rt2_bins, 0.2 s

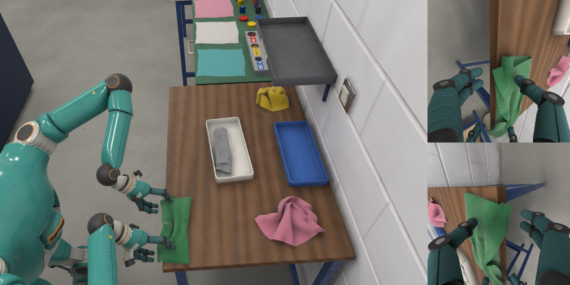R 490 -86 7, 61 0 -79, -79 -1 -61, 75, tips 0 -46 146, 12 46 147, -12 46 147. L 488 85 17, 61 0 -79, 79 -1 61, 55, tips 0 36 145, 12 -35 147, -12 -35 146. Base. Camera 641 -573 1045, 4 68 -74, 100 -6 -1

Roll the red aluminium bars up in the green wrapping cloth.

0 132 128 127 128 128 128 88 128 127 128 128 129 128 128 129 128 131 128 128 128 128 128 144 128 128 128 128 128 128 128 128 128 128 128 128
